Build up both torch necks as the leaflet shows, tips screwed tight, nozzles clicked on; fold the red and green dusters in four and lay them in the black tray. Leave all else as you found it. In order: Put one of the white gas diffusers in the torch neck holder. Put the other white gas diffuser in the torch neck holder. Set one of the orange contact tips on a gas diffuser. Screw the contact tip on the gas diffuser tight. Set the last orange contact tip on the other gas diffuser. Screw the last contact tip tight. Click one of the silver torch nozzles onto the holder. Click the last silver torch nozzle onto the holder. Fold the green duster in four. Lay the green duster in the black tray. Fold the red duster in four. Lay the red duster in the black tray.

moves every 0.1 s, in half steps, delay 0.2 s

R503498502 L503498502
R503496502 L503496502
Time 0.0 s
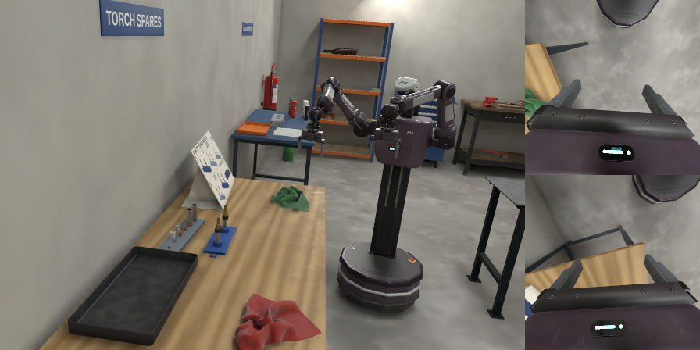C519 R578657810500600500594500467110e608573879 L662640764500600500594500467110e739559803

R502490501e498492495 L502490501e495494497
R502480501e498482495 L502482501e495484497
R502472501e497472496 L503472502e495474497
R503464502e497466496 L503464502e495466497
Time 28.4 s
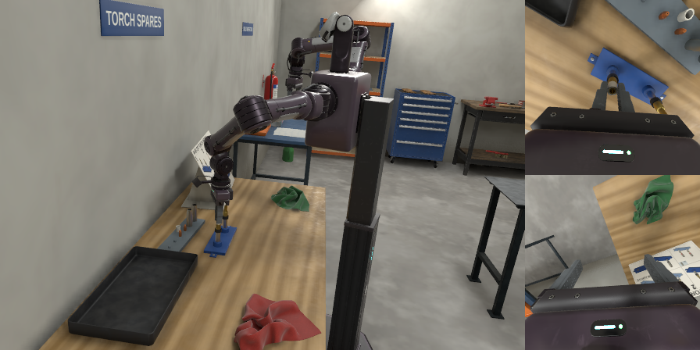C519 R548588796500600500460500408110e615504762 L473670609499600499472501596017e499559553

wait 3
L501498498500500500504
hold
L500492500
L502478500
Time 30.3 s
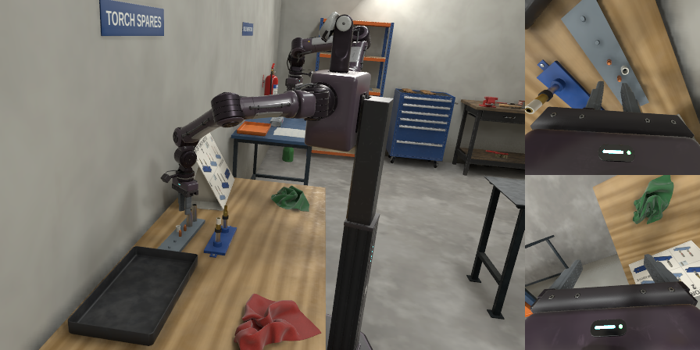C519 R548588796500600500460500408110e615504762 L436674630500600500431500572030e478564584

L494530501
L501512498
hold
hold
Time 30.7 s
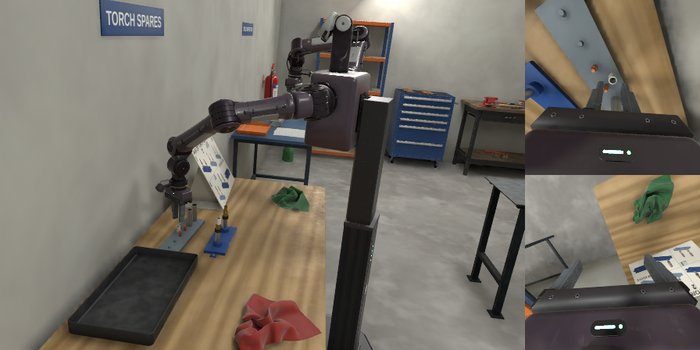C519 R548588796500600500460500408110e615504762 L433682632500600500428500569030e477569590

hold
L500510498
L500522498498500500500
L502532500
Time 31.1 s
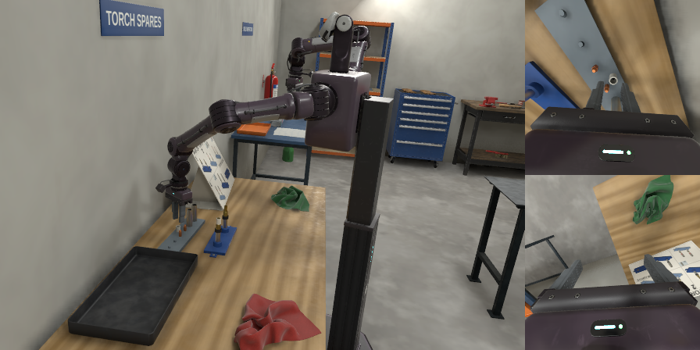C519 R548588796500600500460500408110e615504762 L433682632500600501428500569030e477569590

L502534500
L503528497
L503520497
L501510498
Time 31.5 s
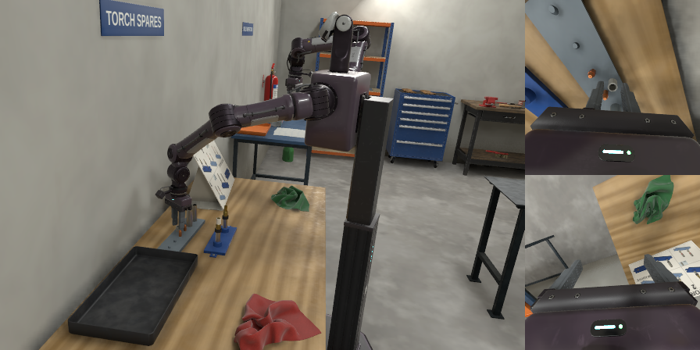C519 R548588796500600500460500408110e615504762 L433689632500600500428501569030e477573593

hold
hold
L502498500500500502484
hold
hold
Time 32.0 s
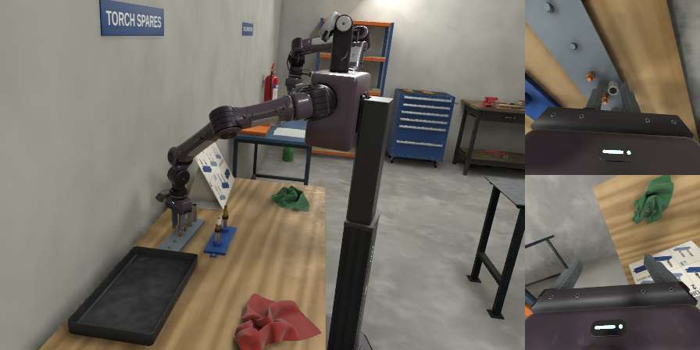C519 R548588796500600500460500408110e615504762 L433691632500600500428500569030e478575594

hold
hold
hold
hold
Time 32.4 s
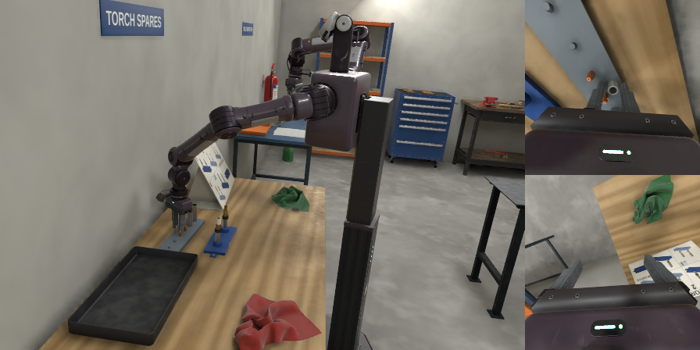C519 R548588796500600500460500408110e615504762 L433691632499600500428500569022e478575594

hold
L501492498500500500496
L501480498
L502454500
L504430499
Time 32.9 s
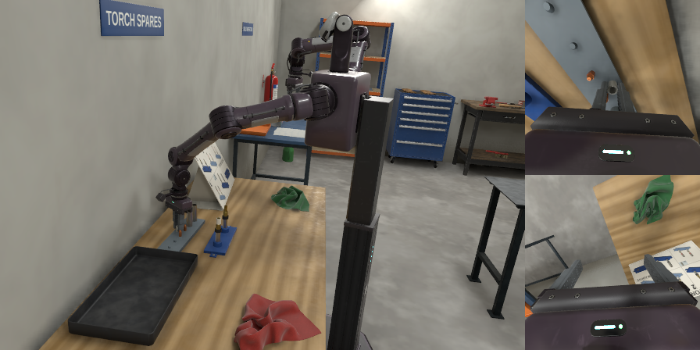C519 R548588796500600500460500408110e615504762 L433690632499600500428500569017e478573593

L512412499e499450471
L525408502
L540410505500500498500
L555416507
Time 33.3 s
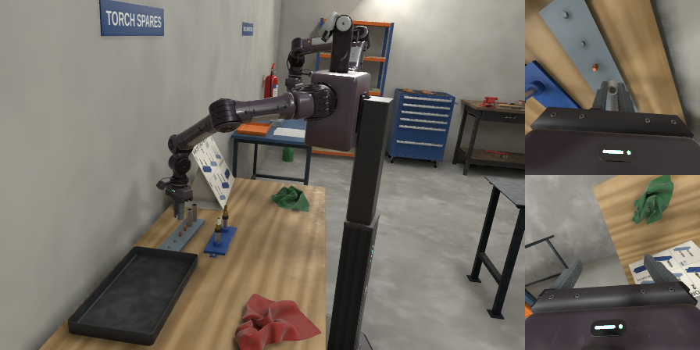C519 R548588796500600500460500408110e615504762 L433677632499600500428499569017e478566587

L570428508
L578438510
L587454512
L594468513e512486481
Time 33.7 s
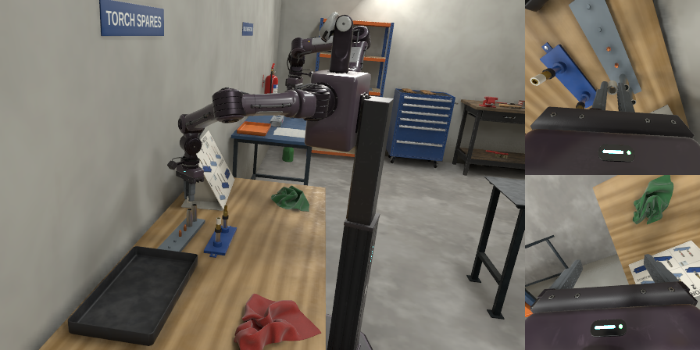C519 R548588796500600500460500408110e615504762 L445658634499600500428499569017e481558577

L598480514
L598492514
L583508511
L560518508
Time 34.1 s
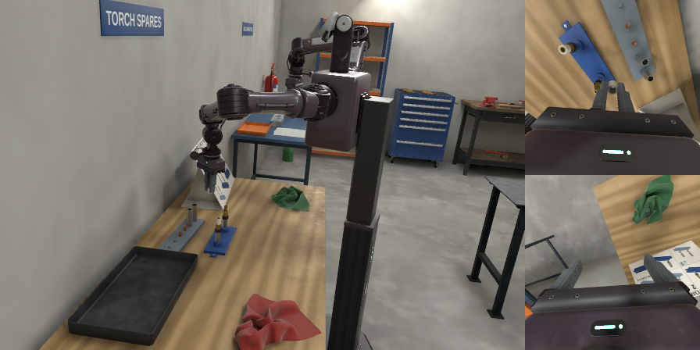C519 R548588796500600500460500408110e615504762 L467650637499600500428499569017e485555571

L532522505
L510520500
hold
L501502498
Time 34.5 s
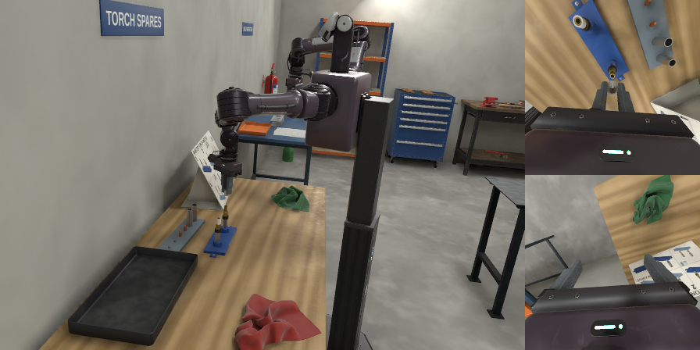C519 R548588796500600500460500408110e615504762 L478654639499600500428500569017e484557571

hold
hold
L500514498
L500530498
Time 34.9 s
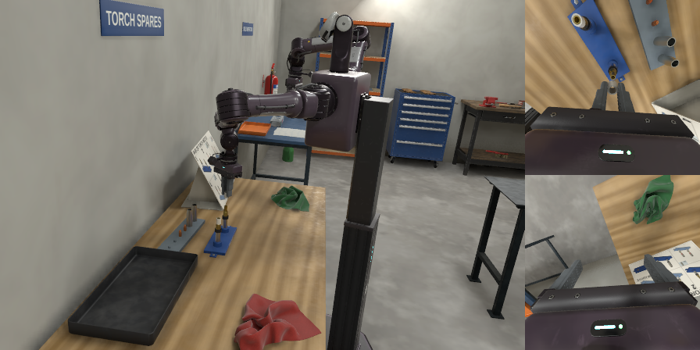C519 R548588796500600500460500408110e615504762 L478655639500600500428500569017e484558571

L500534498
L500530498
L501522498
L501514498
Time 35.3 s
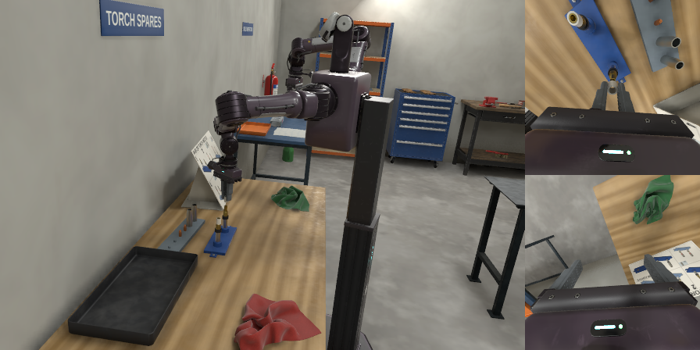C519 R548588796500600500460500408110e615504762 L477661639500600500428500569017e483561573

L501510498
L502508500
hold
hold
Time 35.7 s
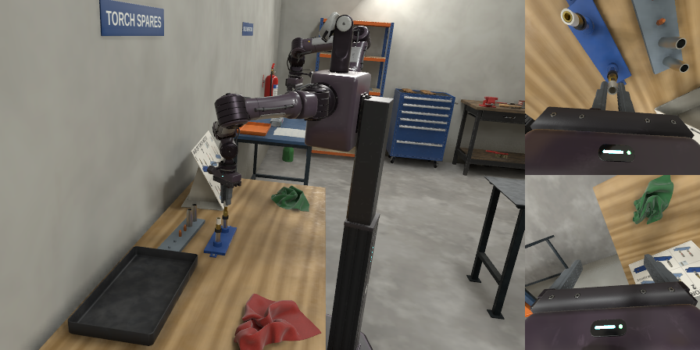C519 R548588796500600500460500408110e615504762 L477664639500600500428500569017e483562573

hold
hold
L502506500
L502504500
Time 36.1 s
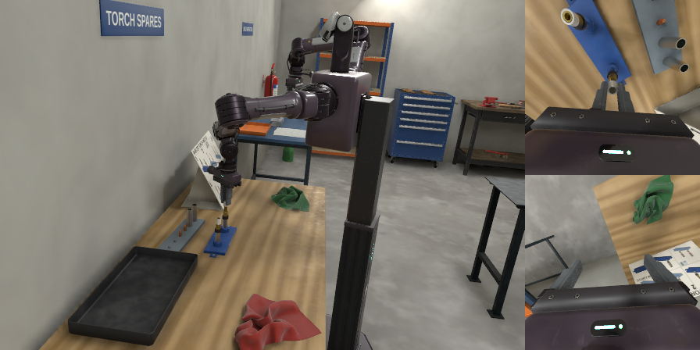C519 R548588796500600500460500408110e614504762 L477664639500600500428500569017e483562573

hold
L504502499
L503502497
L501502498
L501500498
L502500500
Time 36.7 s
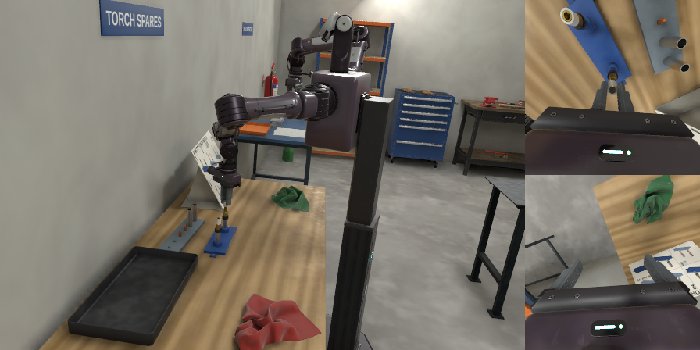C519 R548588797500600500460500408110e615504762 L477664639500600500428500569017e483562573

L502502500
L501504498502500500500
L501504498
L501504498
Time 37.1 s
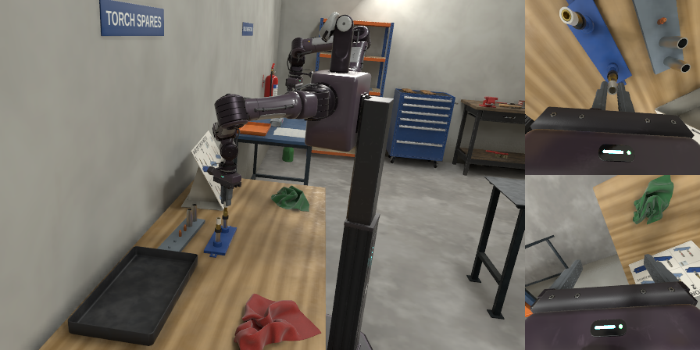C519 R548588796500600500460500408110e615504762 L477665639500600500428500569017e483562573

hold
L501504498
L502504500
L502504500
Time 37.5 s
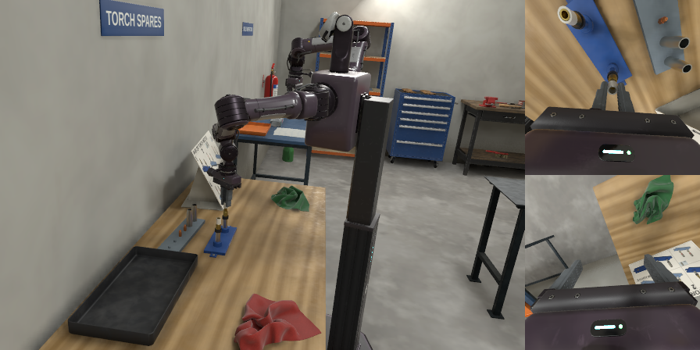C519 R548588796500600500460500408110e615504762 L477666639500600501428500569017e483563573

L501504498
L501504498501500498500
hold
L502502500
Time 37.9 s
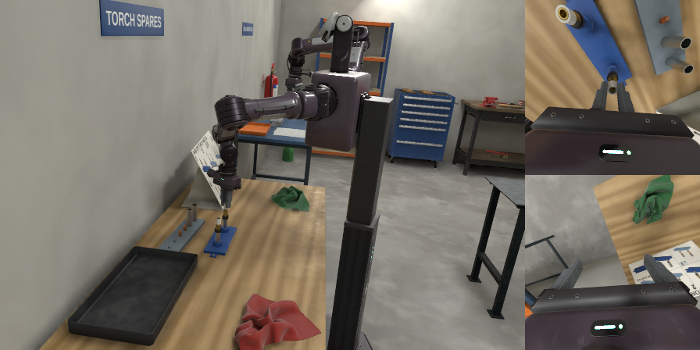C519 R548588796500600500460500408110e615504762 L477667639501600501428500569017e483563573

L502504500
L501504498
L501504498
L501504498
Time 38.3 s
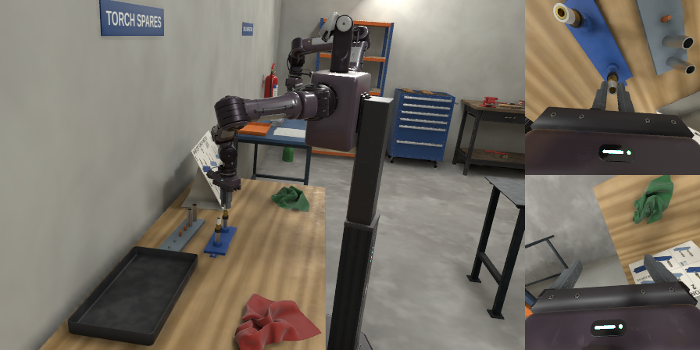C519 R548588796500600500460500408110e615504762 L477668639501600501428500569017e483563573

L502504500
L502504500
hold
L501502498502500500500
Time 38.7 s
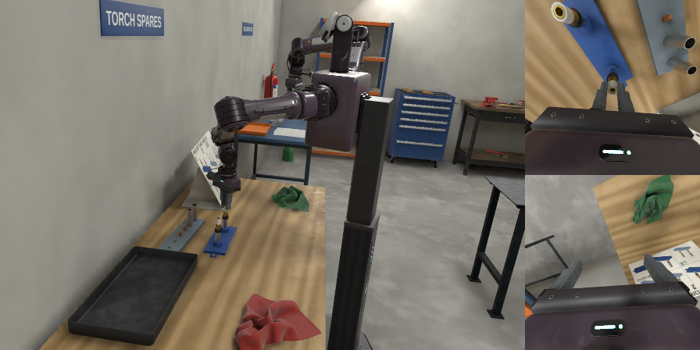C519 R548588796500600500460500408110e615504762 L477669639501600501428500569017e483564574

L501504498
L503504497
L503506497
L504508499500500498500
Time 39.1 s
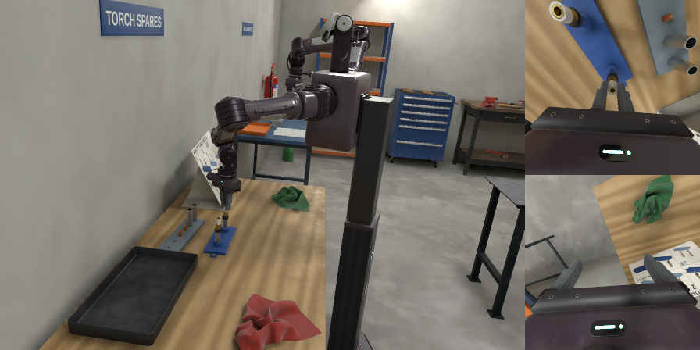C519 R548588796500600500460500408110e615504762 L477669639501600502428500569017e483564573

L501506498
L501504498
hold
hold
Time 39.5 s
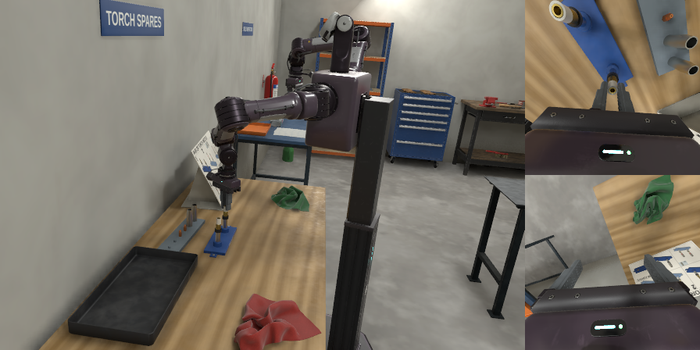C519 R548588796500600500460500408110e615504762 L478669639502600501428500569017e483564574

L501500498
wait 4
L501500498500500500513
hold
hold
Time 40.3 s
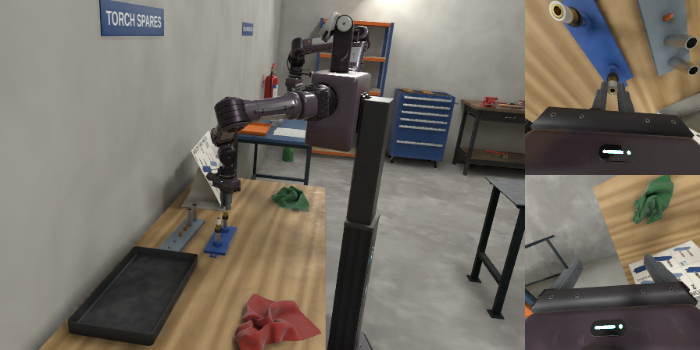C519 R548588796500600500460500408110e615504762 L477669639502600501428500569017e483564573

hold
L502496500
L502482500
L498468499
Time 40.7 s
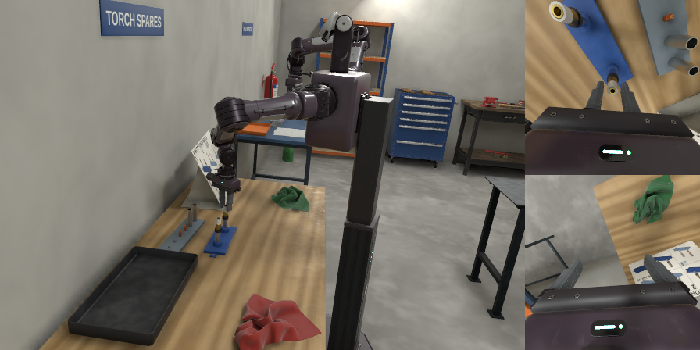C519 R548588796500600500460500408110e615504762 L478669639502600501428501569030e483564574

L474462494500488500500
L447466492500474500494
L423492488499464502500
L408522487499458502500
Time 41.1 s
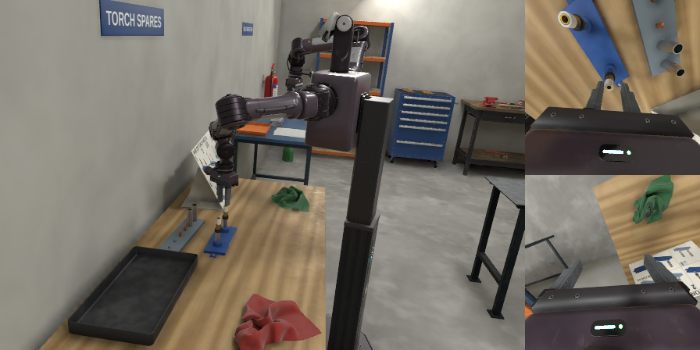C519 R548588796500600500460500408110e615504762 L472662638502600502422500562030e484562572

L404536486498456500500
L404536486498456500500e481516542
L413544488499458502500e484520543
L425552489499462504500e485528547
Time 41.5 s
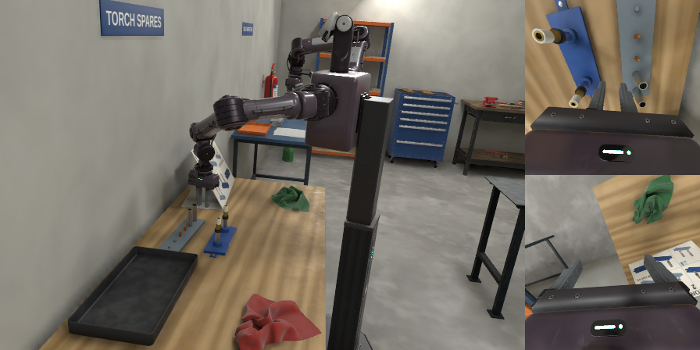C519 R548588796500600500460500408110e615504762 L450669636501600500406501533024e481564578

L453550491500476502500e490528537
L482540494e494522526
L499524496500500502500
hold
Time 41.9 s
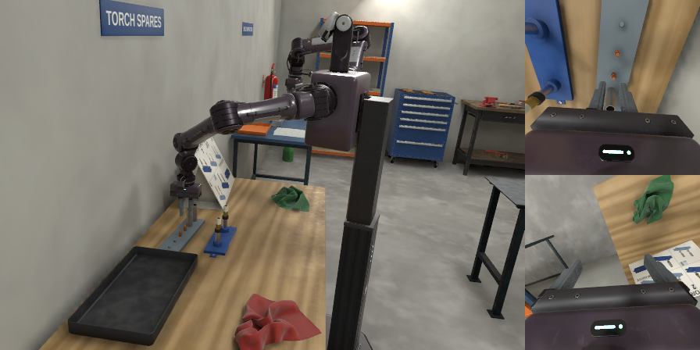C519 R548588796500600500460500408110e615504762 L439678634501600500401501515024e479569585

hold
hold
L500508500
L500518502
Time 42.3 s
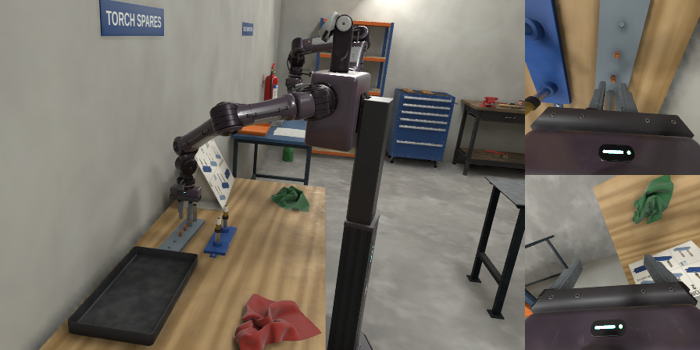C519 R548588796500600500460500408110e615504762 L439680634500600500401500516024e479570586

L502526501
L502532500
L501536498
L501534498
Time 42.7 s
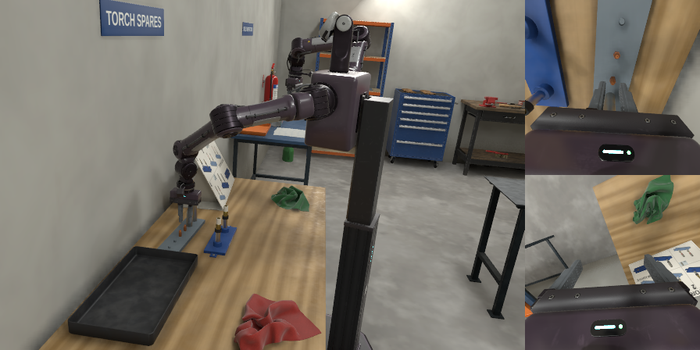C519 R548588796500600500460500408110e615504762 L439686635500600500401500516024e479573588

L501524498
L502516500
hold
hold
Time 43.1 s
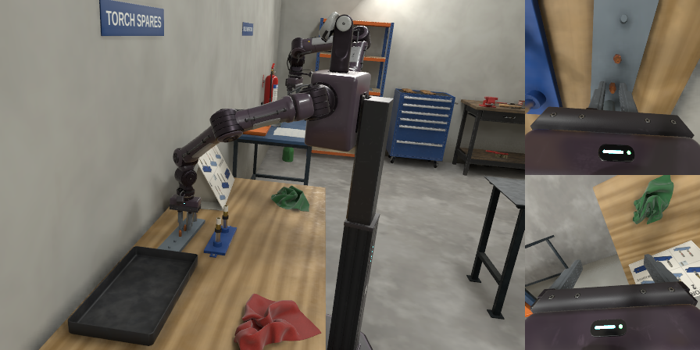C519 R548588796500600500460500408110e615504762 L439692635500600500401500516024e479576590

L501498498500500500484
hold
hold
hold
hold
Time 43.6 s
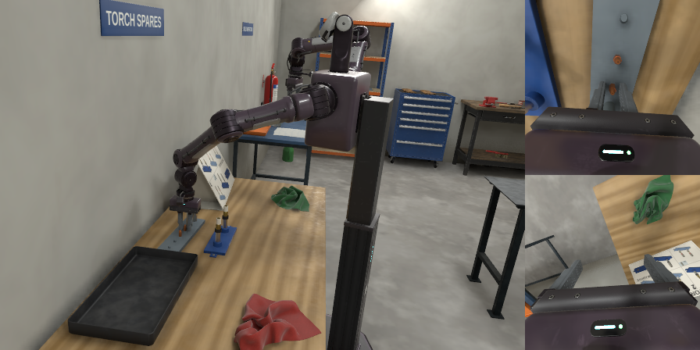C519 R548588796500600500460500408110e615504762 L439692634500600500401500516023e479577591

hold
hold
L502498500500500500496
L502498500500500500504
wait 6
L501492498
L501480498
L502456500
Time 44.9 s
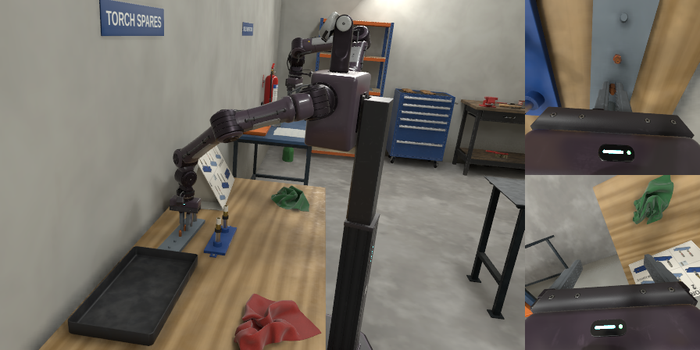C519 R548588796500600500460500408110e615504762 L439692635500600500401500516011e479577591

L502434500
L507416494500496500500
L517408486500492500500e507452459
L530408478500480500500
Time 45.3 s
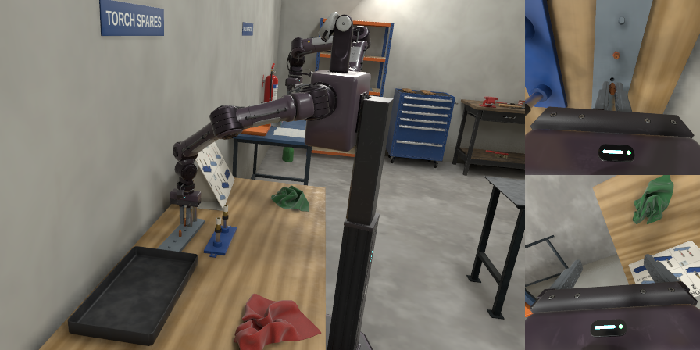C519 R548588796500600500460500408110e615504762 L439681635500600500401500515011e479570584

L540414470500466498500
L551424463500460498500
L560434457500458498500
L566450449500458500500
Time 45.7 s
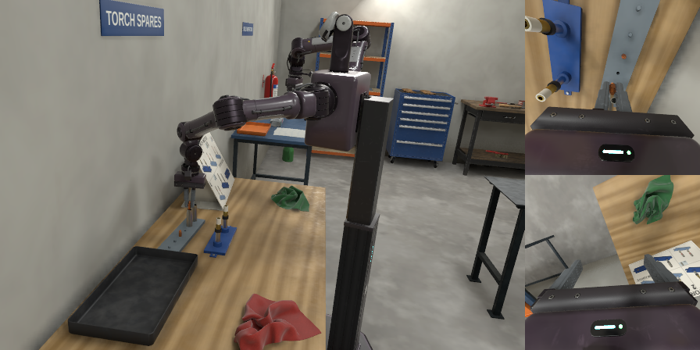C519 R548588796500600500460500408110e615504762 L444664630499600500400499500011e483563575

L573464445500460500500
L579478442500462498500
L579490442500466498500
L565506454502472500500
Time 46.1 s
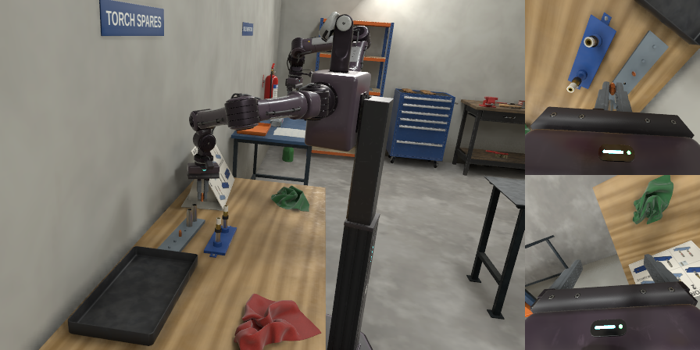C519 R548588796500600500460500408110e615504762 L461651618499600500406499466011e497560556

L545520466500480500500
L524522482500490498500
L509518494
L500510500
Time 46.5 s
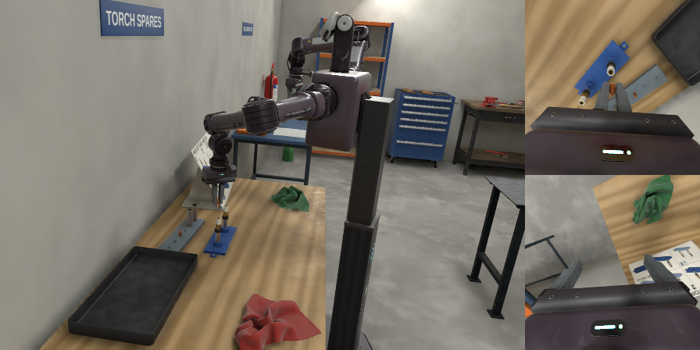C519 R548588796500600500460500408110e614504762 L473654609499600500414499449011e505560548

hold
hold
hold
hold
